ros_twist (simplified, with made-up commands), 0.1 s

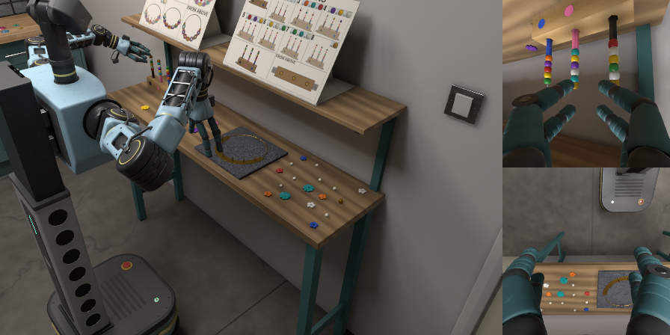R 250 -349 1072, 0 0 -100, 0 100 0, 112, tips 19 -66 131, 19 66 131, -19 66 131, -19 -66 131. L 593 528 978, 77 -40 -49, 46 89 0, 28, tips 18 22 131, 19 -22 131, -19 -22 131, -19 22 131. Base. Camera -329 -1190 1706, 55 60 -58, 74 -67 1

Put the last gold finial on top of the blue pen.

right_twist: {linear: {x: 0.000, y: 0.000, z: 0.000}, angular: {x: 0.00, y: 0.00, z: 0.00}}
right_gripper: {position: 0.112}
right_thumb: {thumb_x: 0.000, thumb_y: 0.000, thumb_z: 0.000}
right_index: {index_x: 0.000, index_y: 0.000, index_z: 0.000}
right_middle: {middle_x: 0.000, middle_y: 0.000, middle_z: 0.000}
right_ring: {ring_x: 0.000, ring_y: 0.000, ring_z: 0.000}
left_twist: {linear: {x: -0.013, y: -0.218, z: -0.036}, angular: {x: 0.07, y: 0.15, z: -0.37}}
left_gripper: {position: 0.028}
left_thumb: {thumb_x: 0.000, thumb_y: 0.000, thumb_z: 0.000}
left_index: {index_x: 0.000, index_y: 0.000, index_z: 0.000}
left_middle: {middle_x: 0.000, middle_y: 0.000, middle_z: 0.000}
left_ring: {ring_x: 0.000, ring_y: 0.000, ring_z: 0.000}
cmd_vel: {linear: {x: 0.000, y: 0.000}, angular: {z: 0.00}}
